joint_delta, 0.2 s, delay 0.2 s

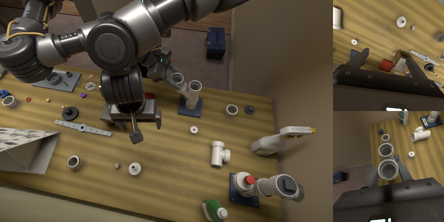R joints 92 -6 -89 117 -54 -27 124, 344 204 189, 12 71 -70, 99 -17 -1, 49. L joints 121 8 -118 88 -68 32 -9, 550 89 232, 0 1 -100, 3 -100 -1, 104. Torso joints 654. Base. Camera 746 182 723, -45 -2 -89, -4 100 -1

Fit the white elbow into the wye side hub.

R498502499506499497503488 L502503500501499501498500 T499 B500500501
